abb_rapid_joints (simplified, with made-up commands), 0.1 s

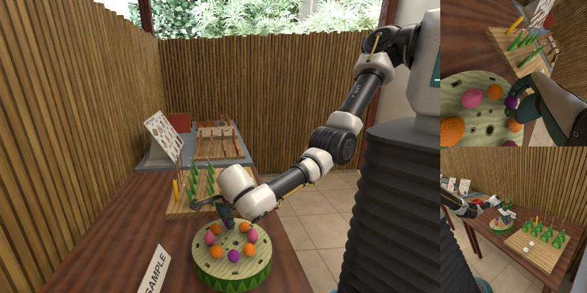R joints 36 -1 46 -36 -98 96, 490 -320 47, -20 4 -98, -16 -99 0, 23, tips 15 27 125, 24 65 125, 6 65 125, -10 43 56, -22 42 51. Torso joints 448. Base. Camera 788 150 493, -48 -81 -33, -85 52 -4
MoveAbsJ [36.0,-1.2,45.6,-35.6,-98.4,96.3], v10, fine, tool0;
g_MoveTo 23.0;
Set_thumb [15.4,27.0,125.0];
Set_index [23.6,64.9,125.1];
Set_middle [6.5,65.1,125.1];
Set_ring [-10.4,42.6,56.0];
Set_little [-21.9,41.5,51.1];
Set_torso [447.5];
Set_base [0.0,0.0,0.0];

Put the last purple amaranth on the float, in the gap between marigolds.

MoveAbsJ [36.1,-1.2,44.6,-35.6,-97.7,96.9], v40, fine, tool0;
g_MoveTo 8.0;
Set_thumb [16.3,38.6,122.8];
Set_index [22.9,61.0,124.1];
Set_middle [6.0,58.5,122.9];
Set_ring [-10.6,42.9,55.8];
Set_little [-21.2,40.7,51.6];
Set_base [0.1,0.0,0.0];
